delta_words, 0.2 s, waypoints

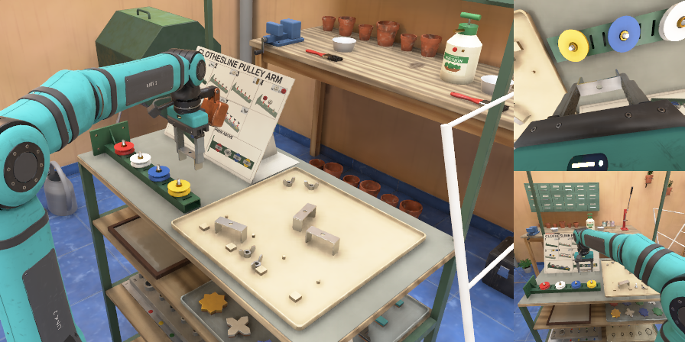R -162 566 1087, 1 100 0, -68 1 73, 72. Camera 667, 1 49 87, 100 -2 0

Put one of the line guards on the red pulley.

R left 51 up 9 away 35 cw 1 close 12
